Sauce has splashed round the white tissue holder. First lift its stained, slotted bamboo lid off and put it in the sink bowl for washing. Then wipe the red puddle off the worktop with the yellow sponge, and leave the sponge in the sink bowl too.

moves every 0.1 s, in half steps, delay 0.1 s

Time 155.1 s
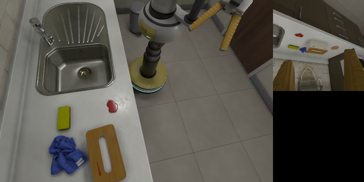C564 R570590348452567443580508441111e551501469

hold
R492506491500506496500
R479514478497512488500
R461522461495522477500
R447530451492532469500
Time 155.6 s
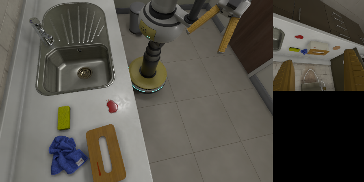C564 R566593343453570446575500434111e553501466

R439536442492538465500
R435540435492540462500
R435540435491538460500
R432540434490540459500
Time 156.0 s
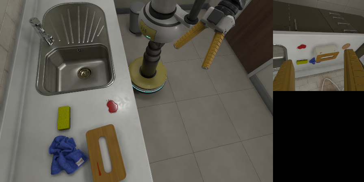C564 R552602330459579455550478416111e555502453

R433538436490540462500
R434538433490540462500
R436538437492540462500
R436538437492540462460
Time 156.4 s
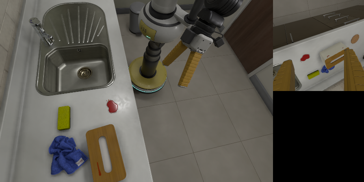C564 R538610316471587460514462408111e553506439

R435538435490540462460
R435538435490538462460
R433538436490540462500
R434540433490540462500
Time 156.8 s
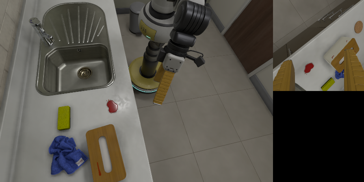C564 R523618302485591460475458413105e546512424

R434538433491540463460
R434538433491540460473
R435538435491540460500
R434540433490540462500
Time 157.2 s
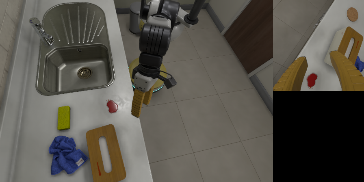C564 R509627288499590457439466429056e536522410

R434538433491538463500
R434538433490540462500
R436536437491540463500
R439534437489538464500
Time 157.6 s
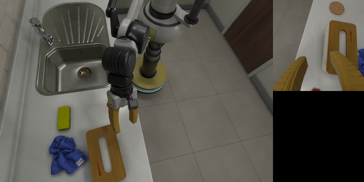C564 R495635274510586450414483452056e525536399

R450528447491530470500
R465522463494522480500
R480512480497514488500
R493504493
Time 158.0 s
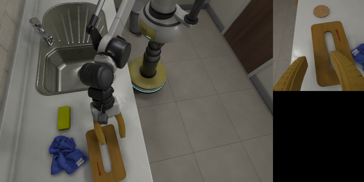C564 R486640265516582444405497469056e519547394

hold
R501500502498500501500
hold
hold
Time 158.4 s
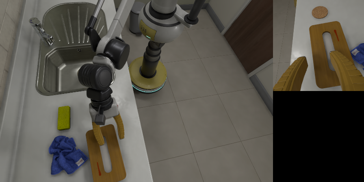C564 R486640265515581444405497469056e519547394

R504506488
R509518470
R512530459
R513538454
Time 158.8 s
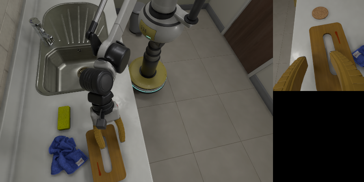C564 R488643260515581444405497469056e519553390

R510536463
R507532477
R505530490
R502526496
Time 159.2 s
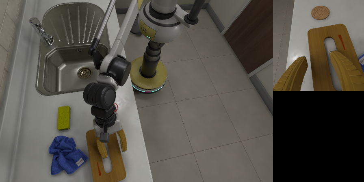C564 R489651254515581444405497469056e519561386

R502518499
R500508500
hold
R498500501500500500476
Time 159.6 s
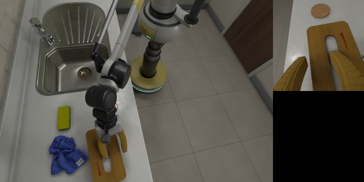C564 R489653254515581444405496469056e519563386

hold
R500500500
hold
hold
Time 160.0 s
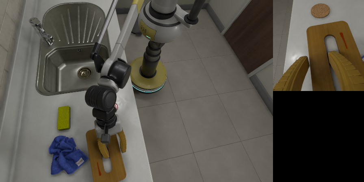C564 R489653254515581444405496469043e519563386

hold
hold
R500498500
R500490500
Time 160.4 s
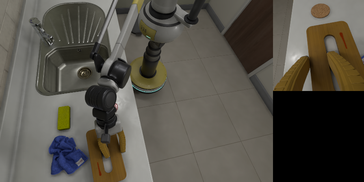C564 R489653254515581444405497469042e519563386

R500478500
R500464500
R500460500
R500462500
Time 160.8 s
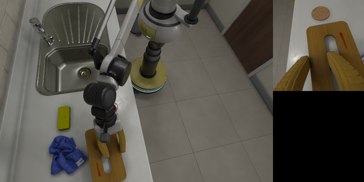C564 R489646254515581444405497469042e519559387

R500474500
R500488500
hold
hold
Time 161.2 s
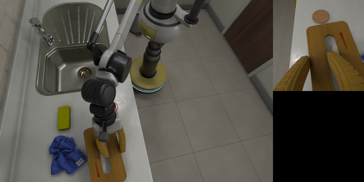C564 R489643254515581444405497469042e519558388

R489498519500508500500
R475498539500518500500
R460494564500526500500
R451494579501532502500
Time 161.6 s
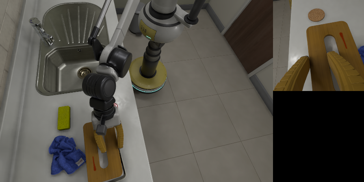C564 R485642262509581442402496480042e519549392

R444494588503538501500
R444496590503540501500
R442500591503540501500
R442502591502538499500
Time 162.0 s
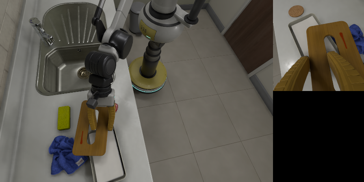C564 R473642281492581442400497508042e519536402

R442506591502540499500
R440510593503540501500
R442512591503540501500
R443512589503540501500
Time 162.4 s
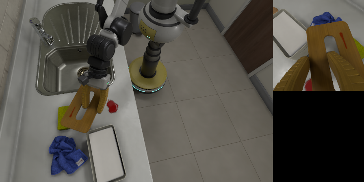C564 R461644301477581446407497536042e519529409

R441512590501540502500
R441512590501540502500
R442512591503540501500
R441514594503540501500
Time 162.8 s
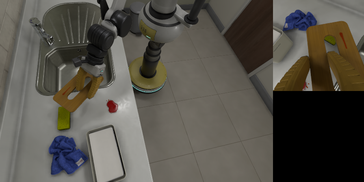C564 R449646320462581455421497561042e517526415

R444512590503540501500
R442512591503542501500
R444512590503540501500
R442514591503540501500
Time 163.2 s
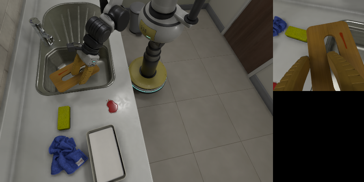C564 R437649340451581468441497581042e514525418

R440520593502540499500
R444528590502540499500
R444546588501538502500
R452564578501534502500
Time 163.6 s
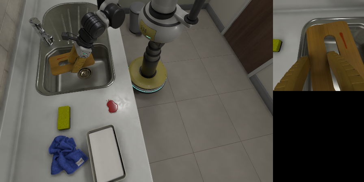C564 R426655359444581482466498594042e508527420

R464586559503526501500
R478600536503516498500
R489608516502508499500
R496602505502504499500
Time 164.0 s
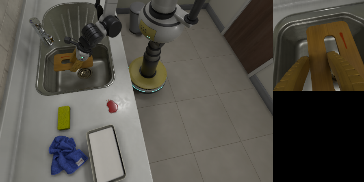C564 R420678368442581490479497598042e497542413

R500582500
R502554499
R503528501
R500508500
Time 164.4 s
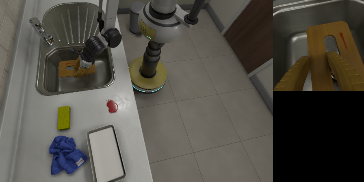C564 R420688368442581491480497598042e493553408

hold
hold
R500500500
R500508500e500508500
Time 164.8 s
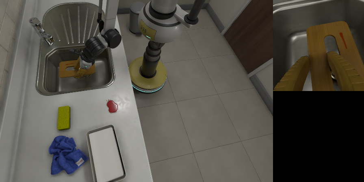C564 R420688368443581491480497598042e493553408

R500522500e500522500
R500538500e499538498
R500550500e499550498
R500552500e499552498
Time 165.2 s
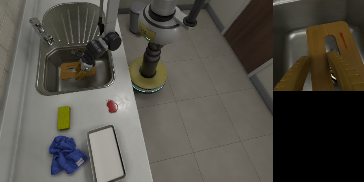C564 R420696368442581491480497598042e492560408

R500552500e499550498
R500538500e500538500
R500534500e500534500
R501534502e501534502
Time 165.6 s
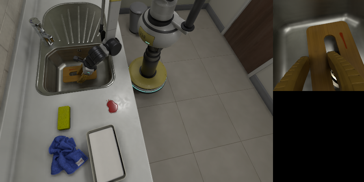C564 R420705368443581491480497598042e492569408

R500536500e501536502
R500532500e504534502
R500520500e505522504
Re505508504
